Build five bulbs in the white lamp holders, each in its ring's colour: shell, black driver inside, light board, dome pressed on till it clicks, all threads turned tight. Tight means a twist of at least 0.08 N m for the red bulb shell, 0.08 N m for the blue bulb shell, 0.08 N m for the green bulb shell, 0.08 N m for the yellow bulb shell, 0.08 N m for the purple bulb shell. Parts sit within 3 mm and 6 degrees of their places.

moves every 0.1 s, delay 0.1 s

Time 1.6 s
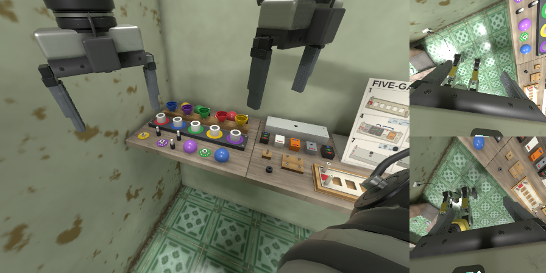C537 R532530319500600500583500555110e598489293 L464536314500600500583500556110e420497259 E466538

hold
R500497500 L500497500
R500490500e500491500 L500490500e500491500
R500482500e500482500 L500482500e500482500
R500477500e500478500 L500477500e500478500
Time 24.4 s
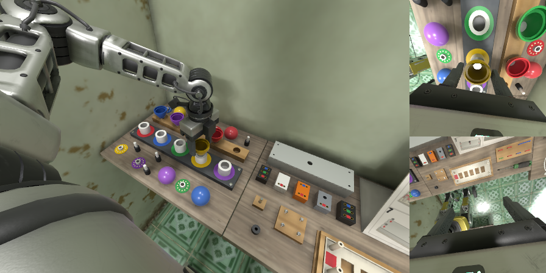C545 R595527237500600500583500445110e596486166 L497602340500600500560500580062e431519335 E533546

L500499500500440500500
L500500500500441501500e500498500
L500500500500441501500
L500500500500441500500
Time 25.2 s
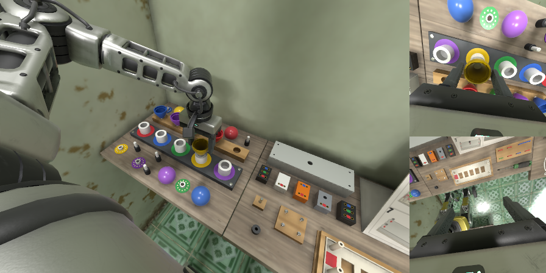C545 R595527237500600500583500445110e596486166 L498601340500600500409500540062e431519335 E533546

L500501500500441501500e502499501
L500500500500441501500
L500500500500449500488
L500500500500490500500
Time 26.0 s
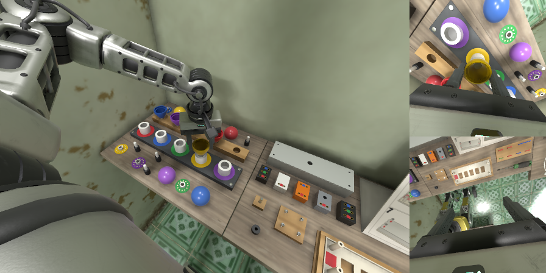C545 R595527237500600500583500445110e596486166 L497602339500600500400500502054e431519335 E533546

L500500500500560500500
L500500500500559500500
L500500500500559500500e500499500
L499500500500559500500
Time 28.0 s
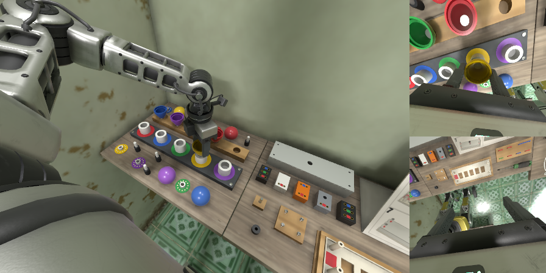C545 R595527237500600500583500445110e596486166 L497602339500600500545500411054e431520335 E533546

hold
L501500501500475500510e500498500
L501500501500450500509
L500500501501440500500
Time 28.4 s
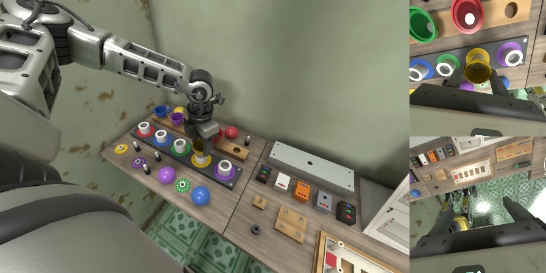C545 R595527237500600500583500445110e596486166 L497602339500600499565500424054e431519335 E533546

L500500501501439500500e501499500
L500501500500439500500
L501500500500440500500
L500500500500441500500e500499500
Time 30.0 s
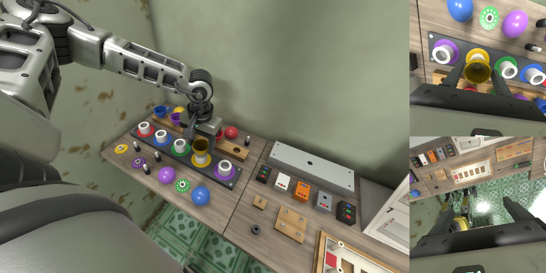C545 R595527237500600500583500445110e596486166 L498602339500600500409500541063e431519335 E533546

L500500500500441500500
L500500500500441500500
L499500500500449501487e501499500
L500500500500490500500
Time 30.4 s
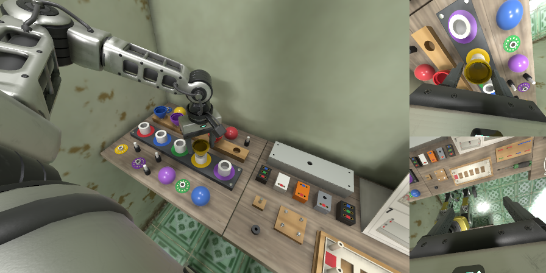C545 R595527237500600500583500445110e596486166 L497603339500600500410500456058e431520335 E533546

L500500500500534500500
L500500500500555500500e500498500
L500500500500559500500
L500500500500560500500
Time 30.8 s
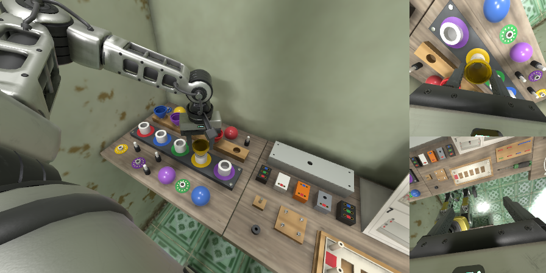C545 R595527237500600500583500445110e596486166 L497602339500600500400500502054e431519335 E533546

L500500500500560500500
L500500500500559500500e500499500
L499500500500559499500
L499500500500560500500
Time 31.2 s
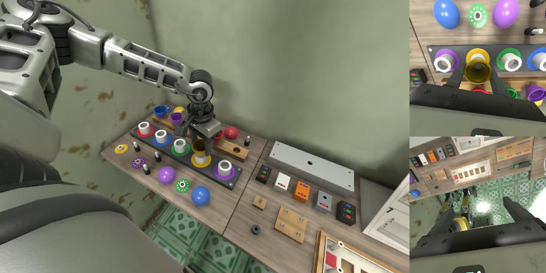C545 R595527237500600500583500445110e596486166 L498602339500600500439500579054e431519335 E533546

L499500500500560500500e500498500
L499500500500559500500
L499500501500559500500
L499500501500559500500e501500500
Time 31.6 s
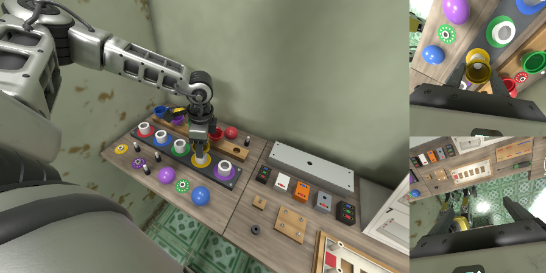C545 R595527237500600500583500445110e596486166 L498603339500600500524500597054e431520335 E533546

L499500501500559500500
L499500501500559500500
L499500501500560500500e501500500
L499500502500560500500
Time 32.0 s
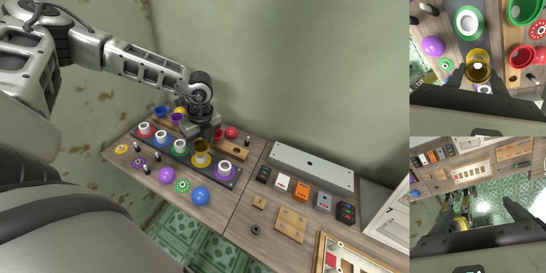C545 R595527237500600500583500445110e596486166 L498603339500600500591500542054e431520335 E533546

L500500502500559500500
L500500502500559500500e501498500
L500500502500559500500
L500500502501559499500
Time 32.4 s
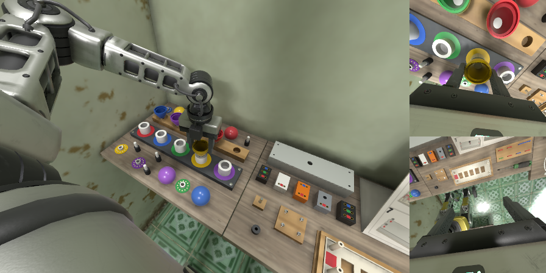C545 R595527237500600500583500445110e596486166 L497603339500600499590500456054e431519335 E533546

L500500502500555499500e500500500
L501500501500535500500
L501500501500513500500
hold
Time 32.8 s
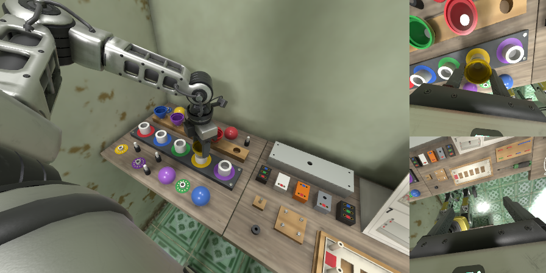C545 R595527237500600500583500445110e596486166 L497603339499600500546500411054e432520335 E533546

hold
L501499501500501499510
hold
hold
hold
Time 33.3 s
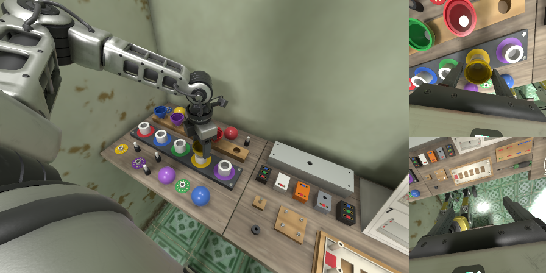C545 R595527237500600500583500445110e596486166 L498603339500600500545500411064e431520335 E533546

hold
hold
L500492501500495500500
L500484501500488500500
L502481503500475500500
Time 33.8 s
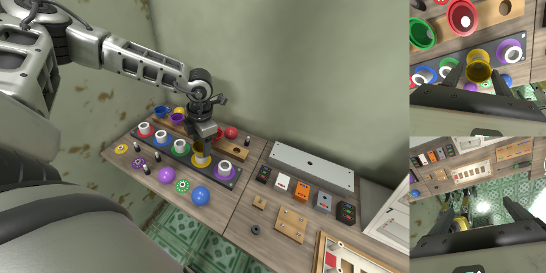C545 R595527237500600500583500445110e596486166 L498601340500600500550500413064e431519335 E533546

L504483506500462501500
L507486510500456501500e507491501
L509490513500455500500e508491501
L509495515500455500500e510495502
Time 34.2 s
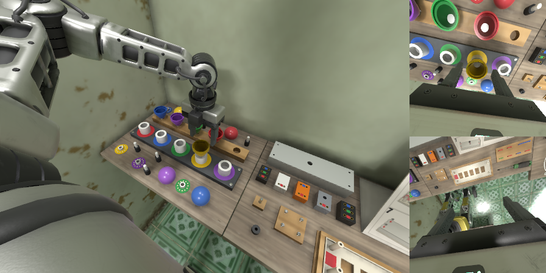C545 R595527237500600500583500445110e596486166 L500594343500600500588500453064e431516334 E533546

L509499516500455500504e511498503
L510501516500455500500e514499504
L510503516500456500500e515500504
L510505516500456500500e513500503
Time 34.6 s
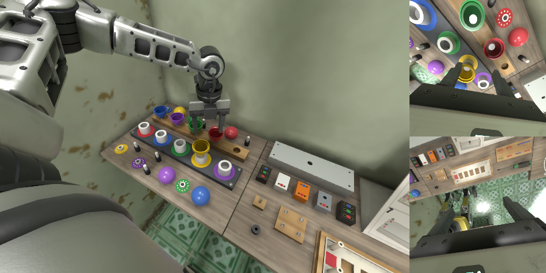C545 R595527237500600500583500445110e596486166 L504593350500600500598500519068e437515335 E533546

L510506516500455500500
L509507515501455500500
L509509514501455500500
L508511513500455500500
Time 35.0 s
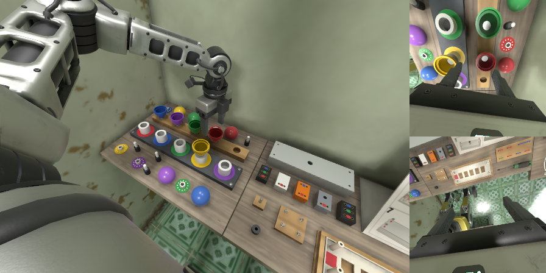C545 R595527237500600500583500445110e596486166 L508596356500600500564500576068e443515337 E533546

L507513510500457500500e513502502
L504512506500466500500
L502510503500476500500
L500506501501488500500
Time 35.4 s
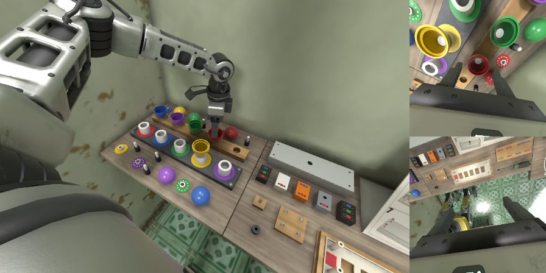C545 R595527237500600500583500445110e596486166 L511601360500600499513501599068e448517338 E533546

L500502501
L500500500500500500500
L500500500
hold
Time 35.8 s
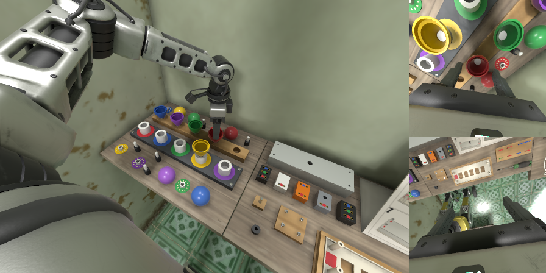C545 R595527237500600500583500445110e596486166 L511602360500600500506500600068e449517338 E533546

hold
L500505500
L500511499
L500514499
L500513500
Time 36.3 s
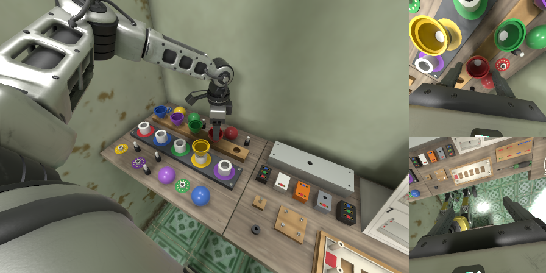C545 R595527237500600500583500445110e596486166 L511604360500600500506500600068e450519338 E533546

L500509500e499509501
L500505500e497510501
hold
L500501500
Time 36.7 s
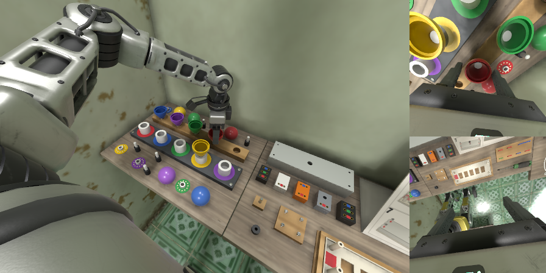C545 R595527237500600500583500445110e596486166 L511609360500600500506500600068e450522339 E533546

hold
L500500500500500500482
hold
hold
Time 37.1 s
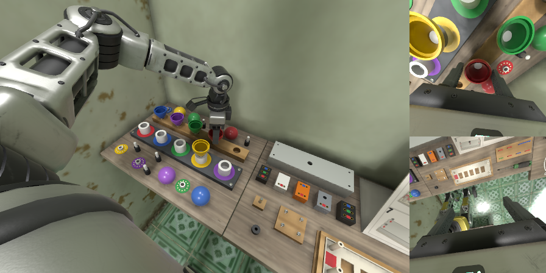C545 R595527237500600500583500445110e596486166 L511609360500600500506500600055e449523339 E533546

hold
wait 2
L500489500
L499477500500499500500
L495465501500493500500
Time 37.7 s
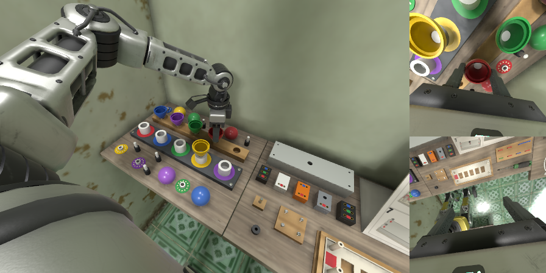C545 R595527237500600500583500445110e596486166 L511606360500600500506500600055e449522339 E533546

L487459503500485500500
L472463506500476500500
L457473509500469500500
L447484511500466500500
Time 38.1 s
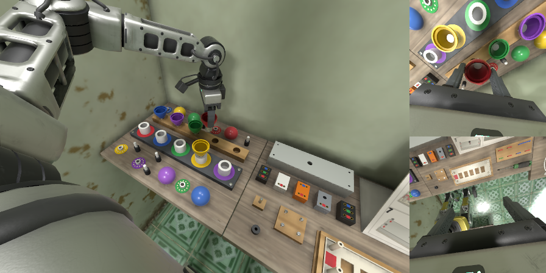C545 R595527237500600500583500445110e596486166 L502590362500600500479500598055e440515336 E533546

L444492511499465500500
L443497511499465501500
L443500512500465501500
L443503512500465501500
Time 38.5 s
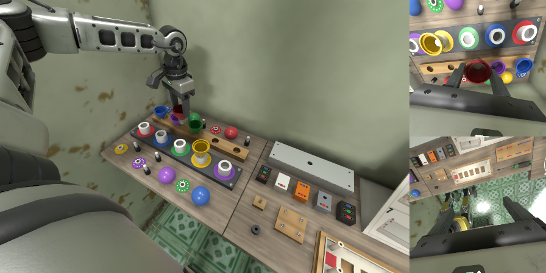C545 R595527237500600500583500445110e596486166 L477587367500600500432501573055e420517330 E533546

L443505511500465501500
L445507511500466501500
L448508511500468500500
L457510509500473500500
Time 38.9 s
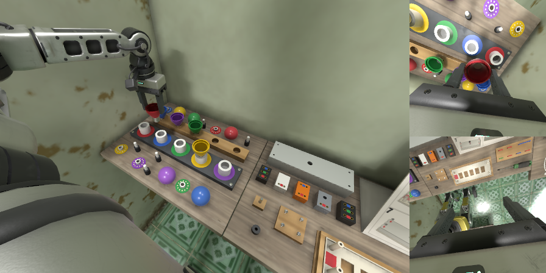C545 R595527237500600500583500445110e596486166 L453589372500600500404500529055e406523321 E533546

L467511507500479501500
L481511504500486501500
L491510502500492500500
L497505501
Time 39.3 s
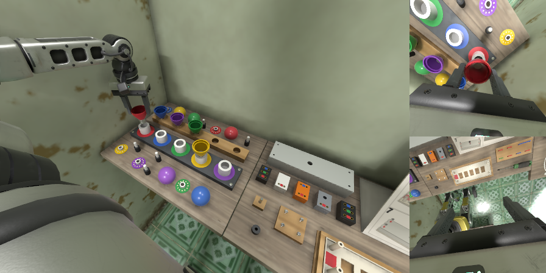C545 R595527237500600500583500445110e596486166 L441594375500600499400500501055e401526316 E533546

hold
L500500500
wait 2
L501505500
L501510500
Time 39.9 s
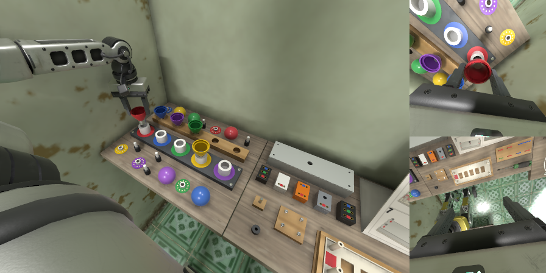C545 R595527237500600500583500445110e596486166 L440595375500600500400500500055e401527316 E533546

L500512500
L500510500
L500507500
L501504500
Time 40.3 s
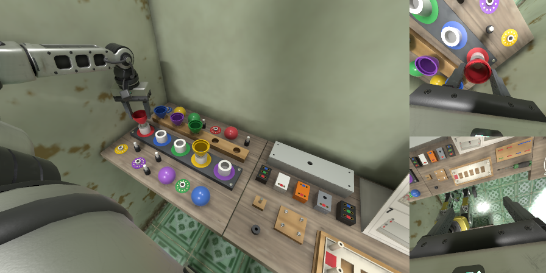C545 R595527237500600500583500445110e596486166 L440599375500600499400500500055e402527317 E533546

hold
L500503500
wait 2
L500503500501524500500
L500503500501549500500
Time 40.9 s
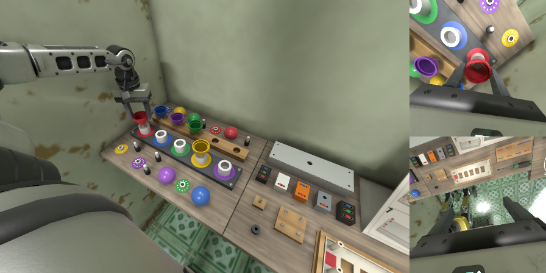C545 R595527237500600500583500445110e596486166 L440600375500600499400500500055e402527317 E533546

L500503500500558500500
L500503500500559500500
L500503500500560500500
L500503500500560500500
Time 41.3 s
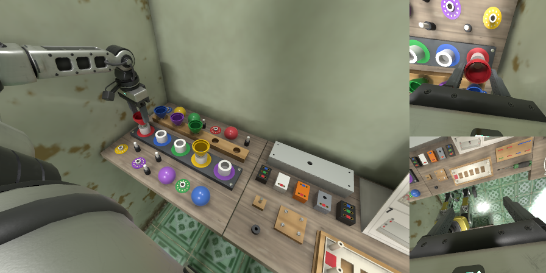C545 R595527237500600500583500445110e596486166 L440600375500600500429500571055e402528317 E533546

L500503500500559500500
L500503500500559500500
L500503500500560500500
L500503500500560500500
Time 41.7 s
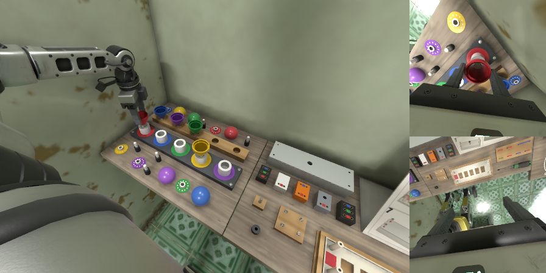C545 R595527237500600500583500445110e596486166 L440600375500600500510500600055e402528317 E533546

Re500500501 L500503500500559500500e501497501
L500503500500559500500
L500503500500560500500
L500503500500560500500
